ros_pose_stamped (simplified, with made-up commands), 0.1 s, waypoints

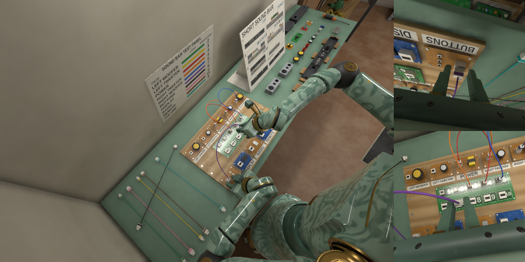R 557 18 170, 50 8 -86, 17 -99 0, 17. L 434 189 50, 51 9 -85, -17 98 0, 32. Base. Camera 357 392 869, 40 -28 -87, -66 -75 -6
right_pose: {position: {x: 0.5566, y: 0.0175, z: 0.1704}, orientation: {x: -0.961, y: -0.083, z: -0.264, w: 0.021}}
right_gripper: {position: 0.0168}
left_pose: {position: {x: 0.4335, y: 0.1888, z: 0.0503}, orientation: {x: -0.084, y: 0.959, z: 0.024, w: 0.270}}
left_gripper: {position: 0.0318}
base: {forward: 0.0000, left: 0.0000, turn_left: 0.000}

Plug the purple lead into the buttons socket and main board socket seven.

right_pose: {position: {x: 0.5569, y: 0.0177, z: 0.1715}, orientation: {x: -0.961, y: -0.083, z: -0.264, w: 0.021}}
right_gripper: {position: 0.0001}
left_pose: {position: {x: 0.4155, y: 0.1866, z: 0.1074}, orientation: {x: -0.080, y: 0.973, z: 0.022, w: 0.218}}
